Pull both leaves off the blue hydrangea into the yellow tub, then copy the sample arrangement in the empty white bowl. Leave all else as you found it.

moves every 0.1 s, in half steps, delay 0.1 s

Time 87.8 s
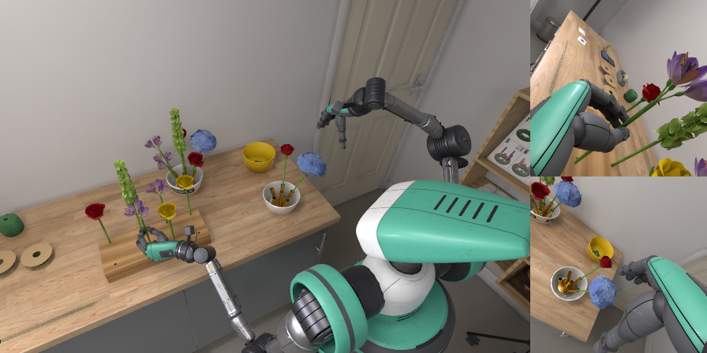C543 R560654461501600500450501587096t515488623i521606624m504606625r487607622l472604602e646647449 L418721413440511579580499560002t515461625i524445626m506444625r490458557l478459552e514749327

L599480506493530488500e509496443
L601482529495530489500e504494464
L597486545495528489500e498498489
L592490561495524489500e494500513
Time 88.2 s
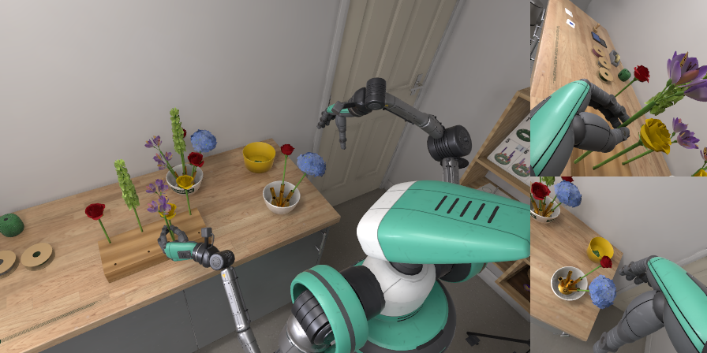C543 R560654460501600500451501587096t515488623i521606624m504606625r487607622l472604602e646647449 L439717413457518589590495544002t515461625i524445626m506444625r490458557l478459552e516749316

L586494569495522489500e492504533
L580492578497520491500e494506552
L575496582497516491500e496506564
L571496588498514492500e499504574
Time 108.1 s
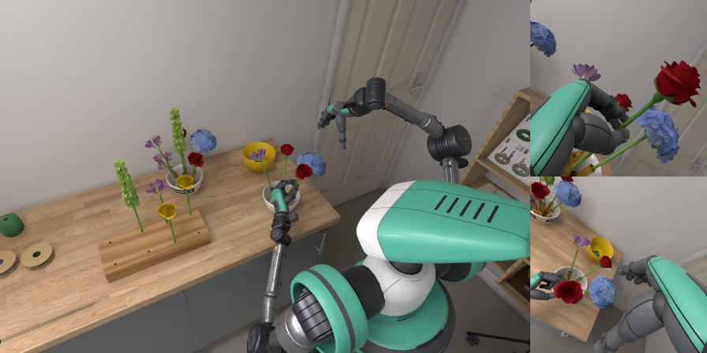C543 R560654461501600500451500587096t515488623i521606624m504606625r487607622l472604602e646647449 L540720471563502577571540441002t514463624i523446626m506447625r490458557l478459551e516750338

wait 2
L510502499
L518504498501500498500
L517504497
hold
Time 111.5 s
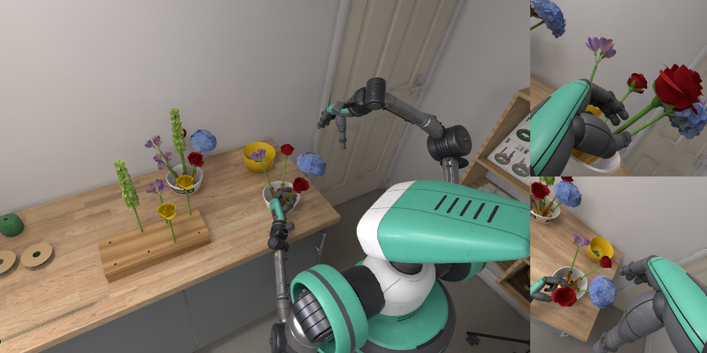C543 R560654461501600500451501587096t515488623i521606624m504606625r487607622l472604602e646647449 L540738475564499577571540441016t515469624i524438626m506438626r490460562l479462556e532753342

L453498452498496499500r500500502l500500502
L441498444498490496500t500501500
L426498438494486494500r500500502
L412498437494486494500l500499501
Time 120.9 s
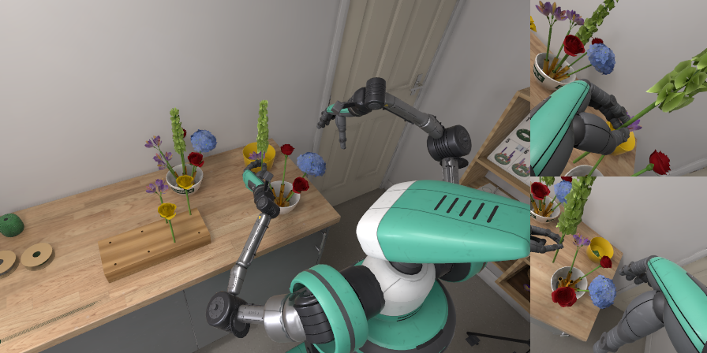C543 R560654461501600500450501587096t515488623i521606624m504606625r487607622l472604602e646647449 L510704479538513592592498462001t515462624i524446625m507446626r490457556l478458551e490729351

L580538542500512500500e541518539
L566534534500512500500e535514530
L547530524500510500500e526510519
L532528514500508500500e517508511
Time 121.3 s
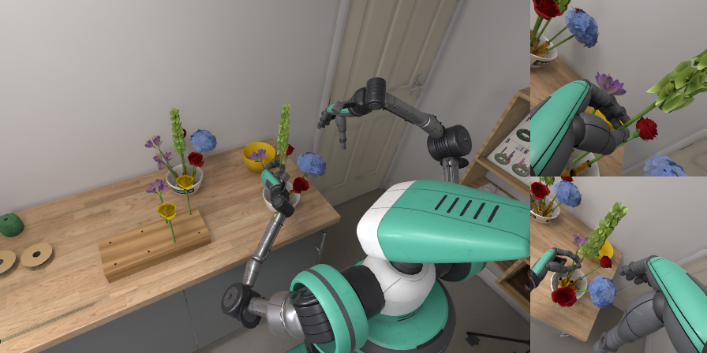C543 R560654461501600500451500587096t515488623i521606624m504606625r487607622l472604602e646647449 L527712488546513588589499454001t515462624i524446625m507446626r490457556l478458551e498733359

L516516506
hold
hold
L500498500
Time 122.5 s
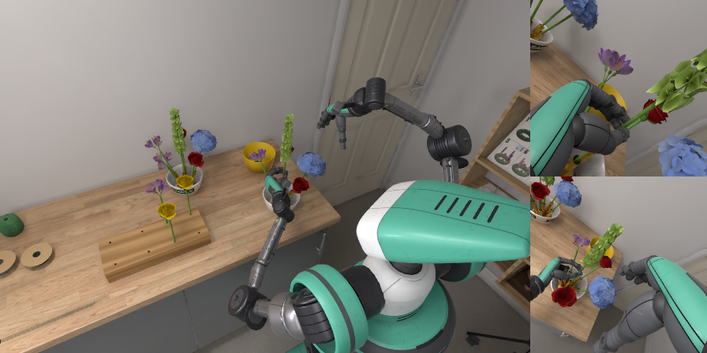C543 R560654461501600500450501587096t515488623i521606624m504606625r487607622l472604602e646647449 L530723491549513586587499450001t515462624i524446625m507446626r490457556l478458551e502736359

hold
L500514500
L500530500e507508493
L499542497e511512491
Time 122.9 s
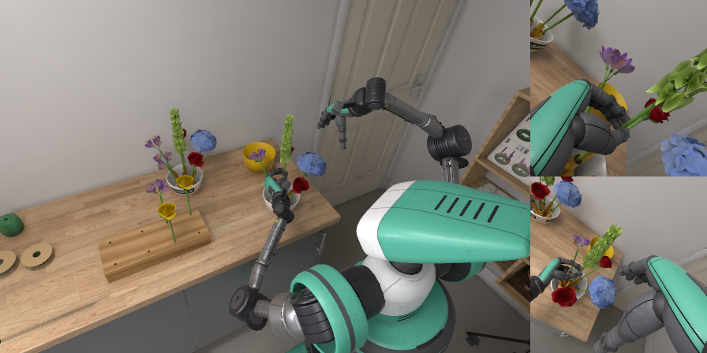C543 R560654461501600500450500587096t515488623i521606624m504606625r487607622l472604602e646647449 L530725491549513586587499450001t515462624i524446625m507446626r490457556l478458551e503737359

L501544498e514514490
L500542500
L500534500t501492498i500503499m499505498
L498520499t500497499i500501499m500502499
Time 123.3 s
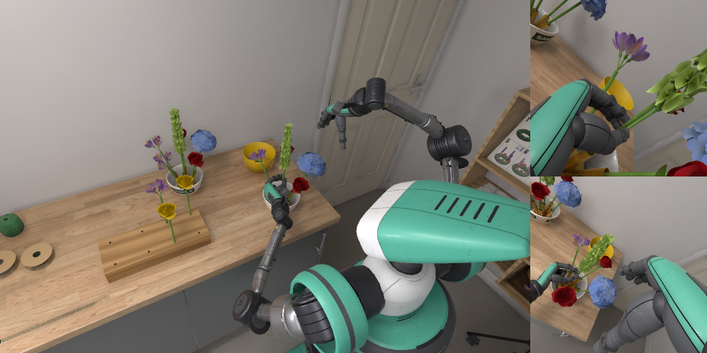C543 R560654461501600500450501587096t515488623i521606624m504606625r487607622l472604602e646647449 L530734491549513586587499450001t515462624i524446625m507446626r490457556l478458551e505739357

Lt500501500i500499500m500499500
Lt500501500m500498500
Lt500502500i500498500m500498500
Lt500502500i500497500m500498500
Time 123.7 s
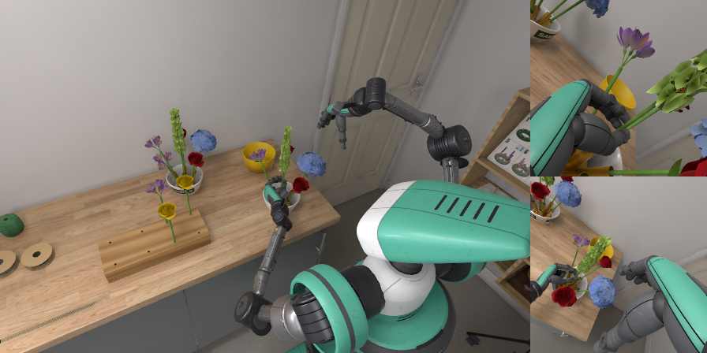C543 R560654461501600500451500587096t515488623i521606624m504606625r487607622l472604602e646647449 L530736490549513586587499450005t515464624i524445625m507444626r490457556l478458551e507740356

Lt500504500i500494500m500494500r500501501l500501501
Lr500503503
L500500500t500501500r500502506l501502505
Lr500501504l501501503
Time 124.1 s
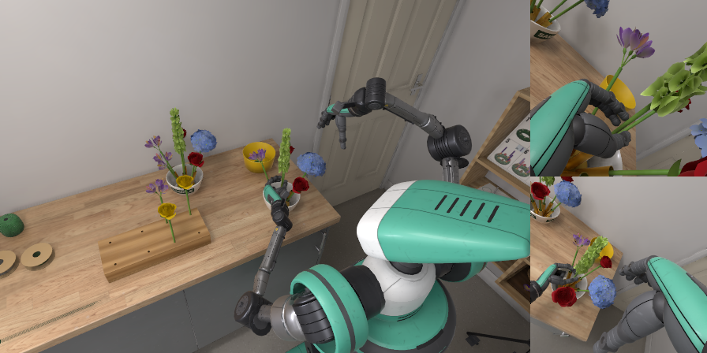C543 R560654461501600500450500587096t515488623i521606624m504606625r487607622l472604602e646647449 L530736490549513586587499450014t515468624i524439625m507439626r490459558l478459552e507740356

L499500497t500502500i500498500m499498500r500500503l501501506
L489496481t500504500i500496500m499497500r500500502
L477492463r500500502l500501504
L465490448499500502500r500500502l500500502e457490450
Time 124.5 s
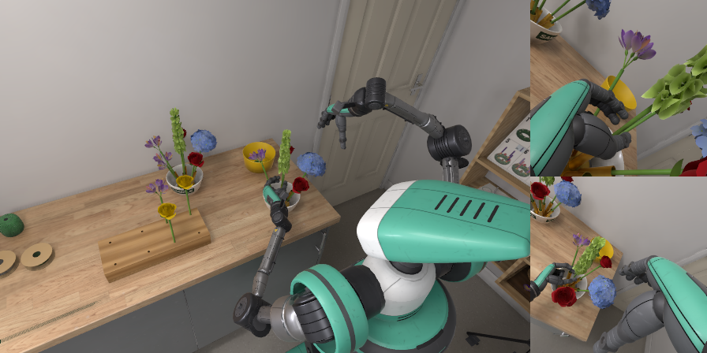C543 R560654461501600500450501587096t515488623i521606624m504606625r487607622l472604602e646647449 L528735488549513586587499450019t515470624i524436625m506436626r490460562l479460558e506741355

L456490440497502501500r500500502l500500501e444480443
L441490434494508501500r500500502e426460434
L427492432490514501500r500500502e413440428
L420492430490516501500e411420424
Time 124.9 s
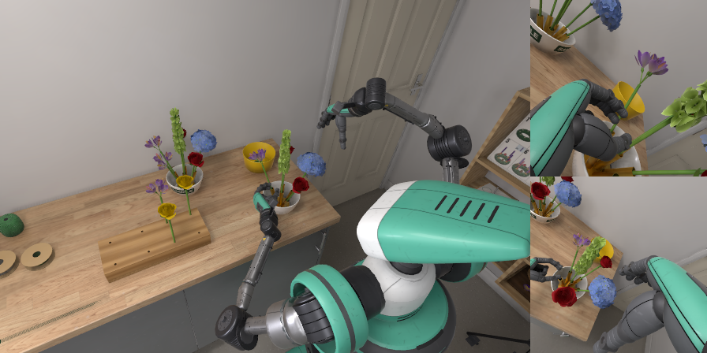C543 R560654461501600500450501587096t515488623i521606624m504606625r487607622l472604602e646647449 L518734475552516584585498448022t515471624i524435625m506435626r490460565l478461559e495736343

L416494427490516501500
L416492427492516502500
L418494428492516502500
L418496428492516502500
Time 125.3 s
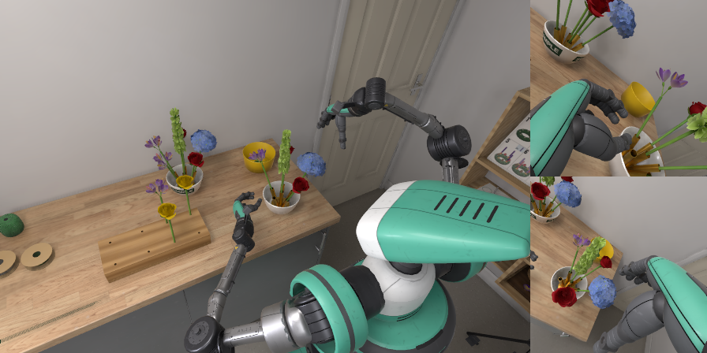C543 R560654461501600500450501587096t515488623i521606624m504606625r487607622l472604602e646647449 L501733459560522577579494440022t515471624i524435625m506435626r490460566l478461559e479719327

L419496427493514503500
L417496426496510502500
L415498426496510502500
L413498428499508502500
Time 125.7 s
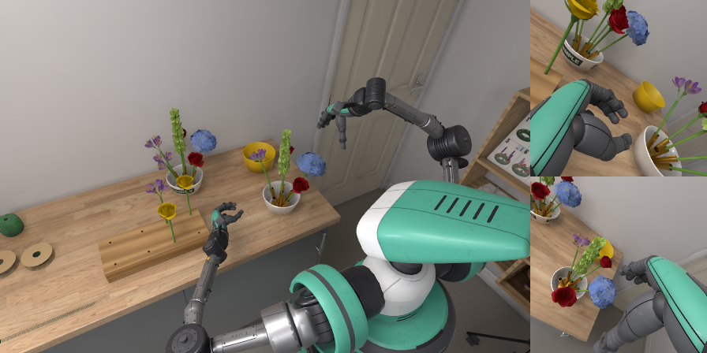C543 R560654461501600500450501587096t515488623i521606624m504606625r487607622l472604602e646647449 L484732443566526571574492434022t515471624i524435625m506435626r490460566l478461559e473700314

L412496430502506501500
L416502432
L412500434502502501500
L406502440504500501500
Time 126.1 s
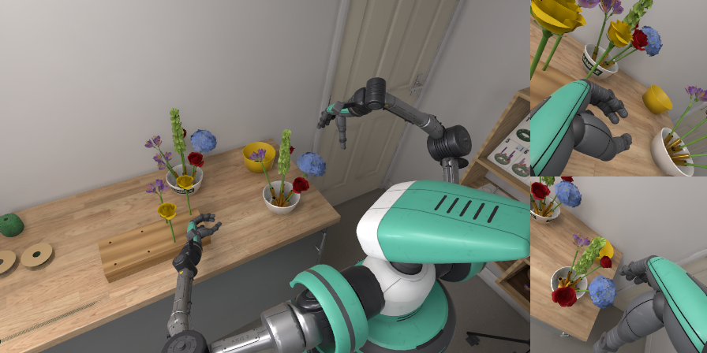C543 R560654461501600500450501587096t515488623i521606624m504606625r487607622l472604602e646647449 L466732428568526569572493431022t515471624i524435625m506435626r490460566l478461559e473688305

L403502447507498500500
L399502457507494500500
L397504467508490498500
L396508486508488498500
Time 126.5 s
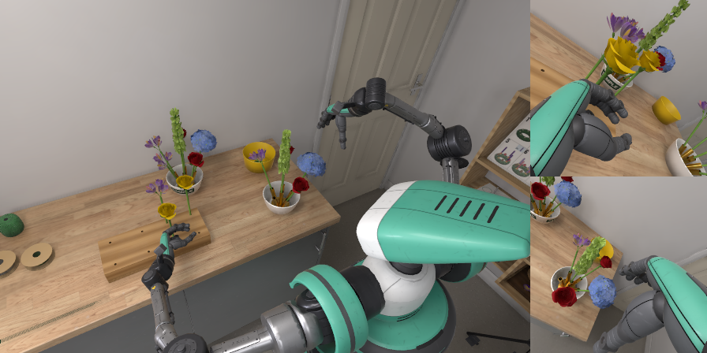C543 R560654461501600500450500587096t515488623i521606624m504606625r487607622l472604602e646647449 L445732417566523571574496433022t515471624i524435625m506435626r490460566l478461559e474687303

L397510503509486497500
L402510524509484497500
L409512543509482497500
L423514562507482497500
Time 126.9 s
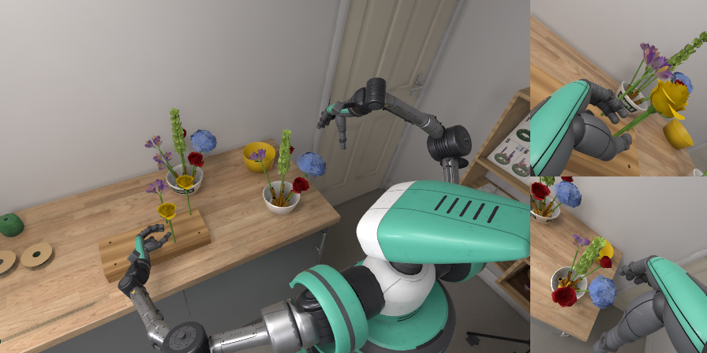C543 R560654460501600500451500587096t515488623i521606624m504606625r487607622l472604602e646647449 L424734419559517579580499440022t515471624i524435625m506435626r490460566l478461559e472694312

L437516573505482496500
L458514578502484497500
L476512575501488496500
L494508563
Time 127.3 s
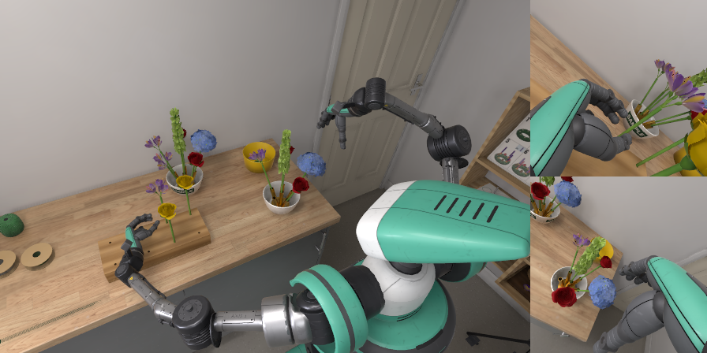C543 R560654461501600500451500587096t515488623i521606624m504606625r487607622l472604602e646647449 L412736433551513585586499448022t515471624i524435625m506435626r490460566l478461559e472703332

L505506547500496500500
L506504523
hold
hold
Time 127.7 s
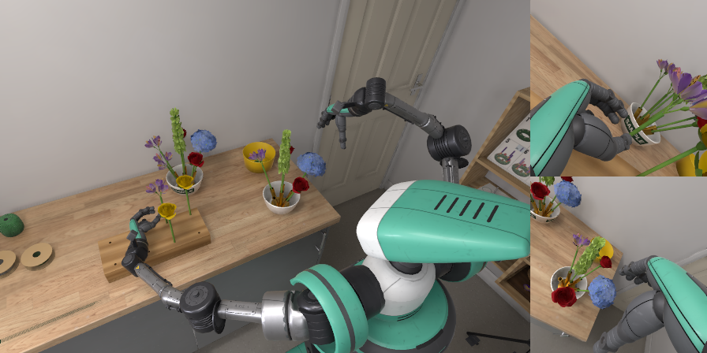C543 R560654461501600500450501587096t515488623i521606624m504606625r487607622l472604602e646647449 L412737441549513586587498450022t515471624i524435625m506435626r490460566l478461559e474706343

hold
L513504513
L523510527
L527510532
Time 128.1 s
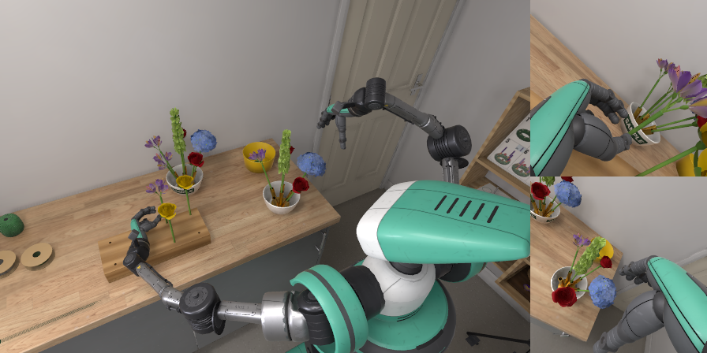C543 R560654461501600500450500587096t515488623i521606624m504606625r487607622l472604602e646647449 L413738443549513586587498451022t515471624i524435625m506435626r490460566l478461559e474706342

L520506528
L512502515
hold
hold
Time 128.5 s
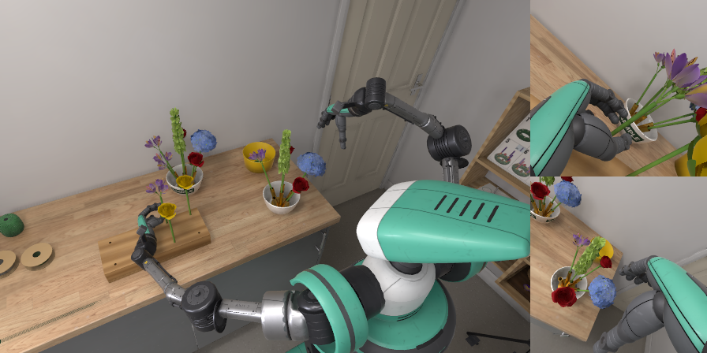C543 R560654461501600500451501587096t515488623i521606624m504606625r487607622l472604602e646647449 L417739448549513586587498451022t515471624i524435625m506435626r490460566l478461559e474707344

Lt500497500i500503500m500504499
Lt500495500i500505500m500506499
Li500505500
Lt500496500i499505500m500504500
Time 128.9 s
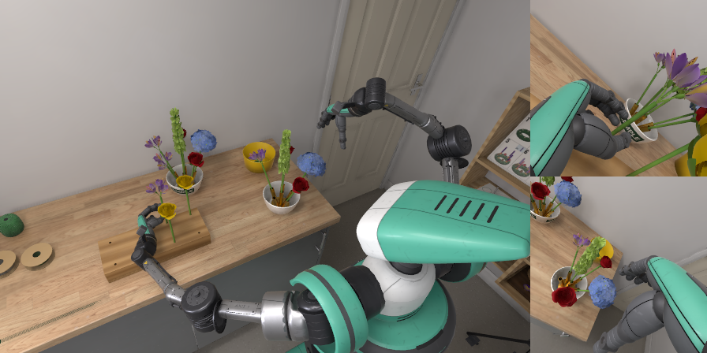C543 R560654461501600500450500587096t515488623i521606624m504606625r487607622l472604602e646647449 L417739448549513586587498451015t515468624i524438625m506439625r490460566l478461559e474707344

Lt500496500i499505500m500504500
Lt500496500i500505500m500504500
Lt500496500i500506500m500504500
Li500506500m500504500
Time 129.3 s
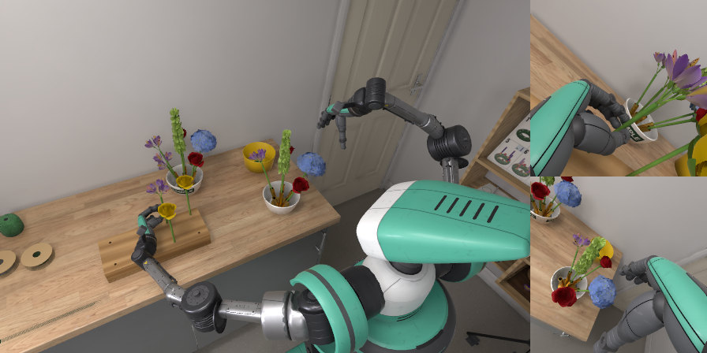C543 R560654461501600500451501587096t515488623i521606624m504606625r487607622l472604602e646647449 L417739448549513586587498451006t515464625i524444626m506444625r490460566l478461559e474707344

Li500501499m500500499
Lt501494498i499501499m500501499r500500498l501500499
Lr500500497l501500498
Lt501493498i499504499m500503499l500500497
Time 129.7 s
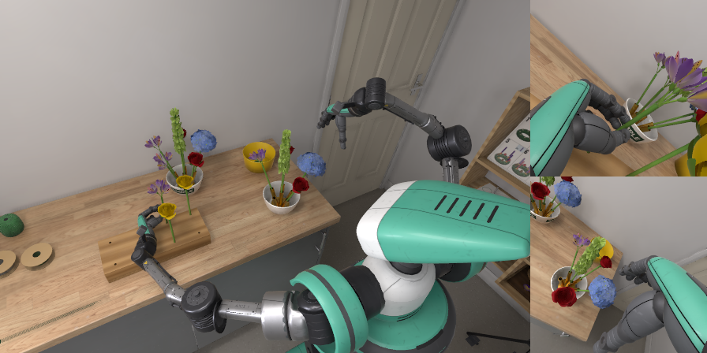C543 R560654461501600500450501587096t515488623i521606624m504606625r487607622l472604602e646647449 L417739448549513586587498451004t515463625i524445626m506444625r490460565l479461559e474707344

Lr500500497
hold
hold
L499480502t501491498i499505499m500504499r500499498l500499498
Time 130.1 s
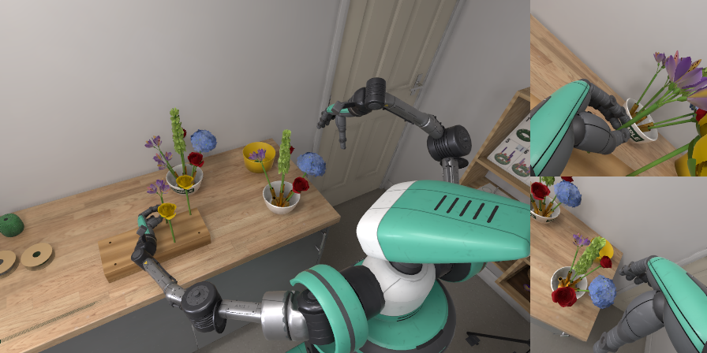C543 R560654461501600500451501587096t515488623i521606624m504606625r487607622l472604602e646647449 L417739448549513586587498451003t515463625i524445626m506445625r490460562l478461556e474707344

L499458502t501490497i499505498l501499498
L499444502r500499497l501499498
L500442500l500499498
L500448500r499499498
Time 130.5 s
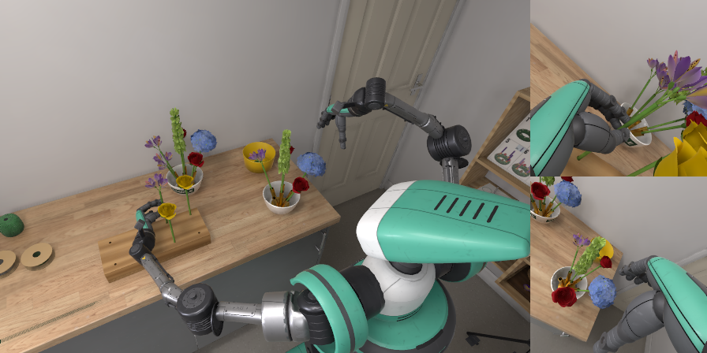C543 R560654461501600500450501587096t515488623i521606624m504606625r487607622l472604602e646647449 L417731448549513586587498451003t515463625i524445626m506445625r490459559l479459554e473704340

L500458500m499504498r499499498l500499498
L502476501
hold
hold
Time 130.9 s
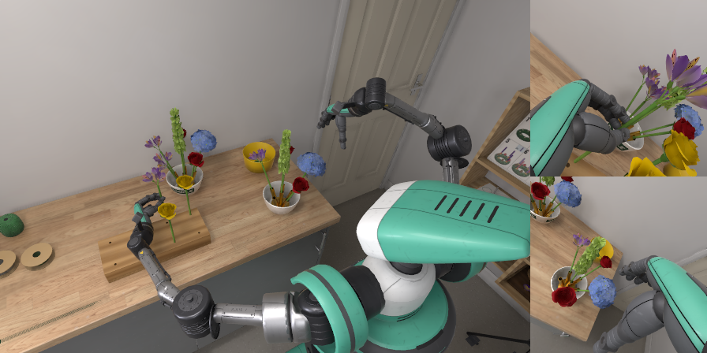C543 R560654461501600500450501587096t515488623i521606624m504606625r487607622l472604602e646647449 L417724448549513586587498451002t515463625i524446626m506445625r490458557l478458552e471699337

L498498499
L497496498
L487486487503500499500
L478470476504500501500
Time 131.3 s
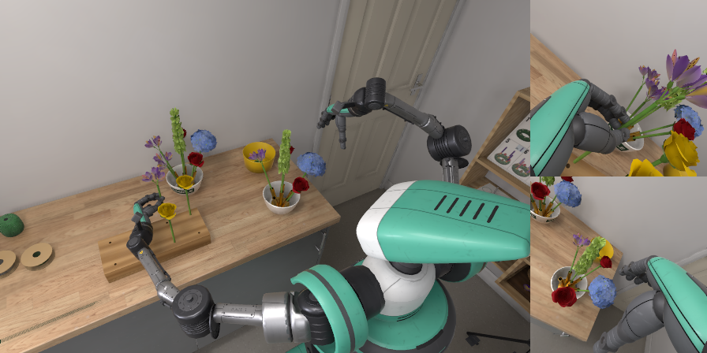C543 R560654461501600500450501587096t515488623i521606624m504606625r487607622l472604602e646647449 L416724448549513586587498451002t515463625i524446626m506445625r490458557l478458552e471699337

L478448468506500502500
L491432470508500503500
L511418473509500504500
L529410481509500504500
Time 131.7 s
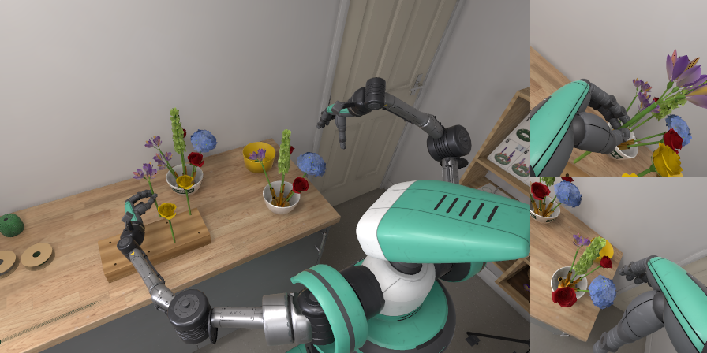C543 R560654461501600500450501587096t515488623i521606624m504606625r487607622l472604602e646647449 L413713442549509587587502451002t515463625i524446626m506445625r490458557l478458552e470696332

L550412493509500504500
L567420501509500504500
L583434509508502503500
L594446514508502503500
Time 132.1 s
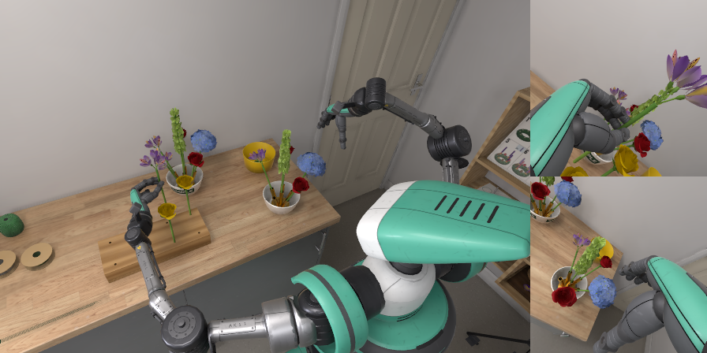C543 R560654461501600500451501587096t515488623i521606624m504606625r487607622l472604602e646647449 L424696441548505588587507452002t515463625i524446626m506445625r490458557l478458552e470690320

L604462521507504500500
L608476526
L605492529501504498500
L603504530501502496500
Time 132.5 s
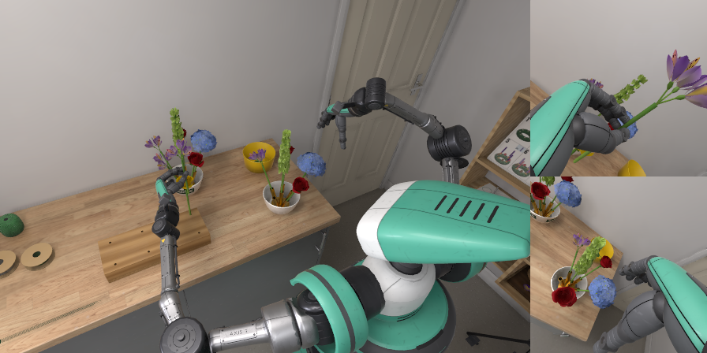C543 R560654461501600500451501587096t515488623i521606624m504606625r487607622l472604602e646647449 L445688446550502587586509451002t515463625i524446625m506445625r490458557l478458552e471690314

L600514530501502496500
L597522531501502496500
L598526534502502494500
L599534535501502491500
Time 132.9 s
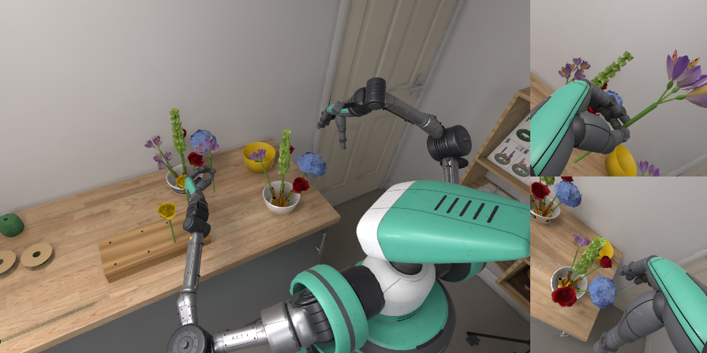C543 R560654461501600500451501587096t515488623i521606624m504606625r487607622l472604602e646647449 L466692453551500586586507449002t515463624i524446625m506445625r490458557l478458552e473702316

L600540538501500491500
L599544539501498491500e550594548
L597548538501498491500e559590549
L597552538499500490500
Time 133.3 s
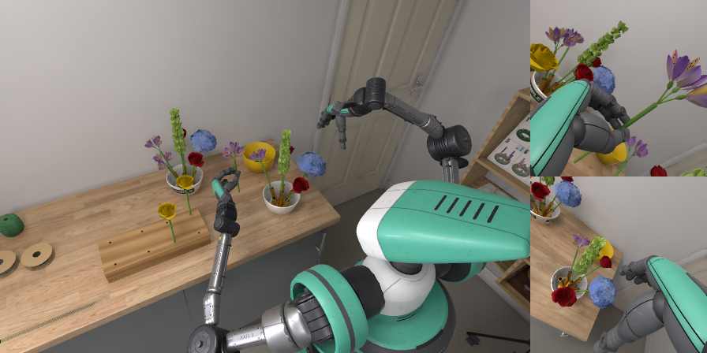C543 R560654461501600500450500587096t515488623i521606624m504606625r487607622l472604602e646647449 L487700461551496586586502449002t515463624i524446625m506445625r490458557l478458552e481722325

L593556540501498488500
L589556540502498489500
L578556535502496489500
L565552529502496489500
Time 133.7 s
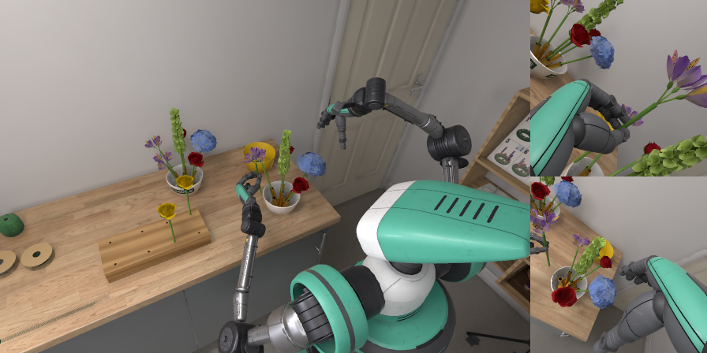C543 R560654461501600500450501587096t515488623i521606624m504606625r487607622l472604602e646647449 L506711470550492586586496450002t515463624i524446625m506445625r490458557l478458552e498740335

L548544522503498492500
L531534516502498497500
L512520508
hold
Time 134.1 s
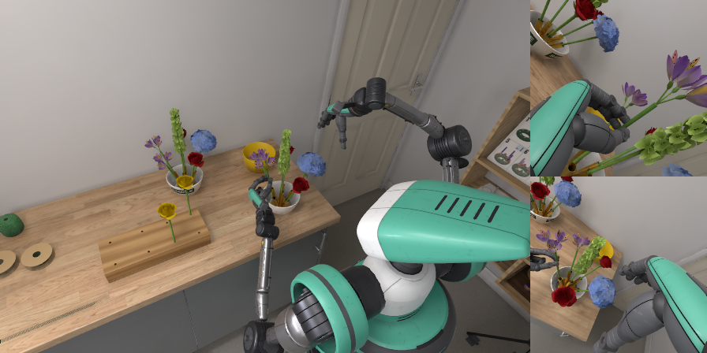C543 R560654461501600500451500587096t515488623i521606624m504606625r487607622l472604602e646647449 L515719475548488587587493451002t515462624i524446625m506445625r490458557l478458552e514749340

hold
hold
L506504502
L511514505
